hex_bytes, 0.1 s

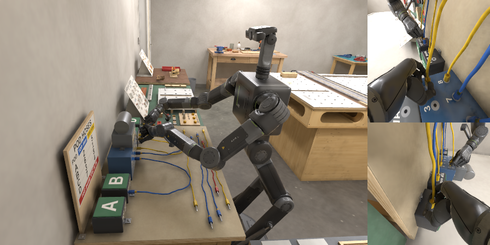R -244 751 1486, -81 55 -18, 18 -5 -98, 0, tips 20 39 102, 19 57 108, 7 46 62, -10 44 55, -22 42 50. L -222 687 1180, -83 56 -3, 2 -2 -100, 2, tips 21 -34 107, 19 -59 106, 6 -45 62, -10 -43 56, -22 -42 51. Base. Camera 784, 2 43 90, 100 -5 0

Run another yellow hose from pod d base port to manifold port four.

7DA7FF81D800800800FFF8008008008008008008008008008008008008008008007DF80E82A800800800FFF8008008008008008008008008008008008008008008007FB7FF7FD
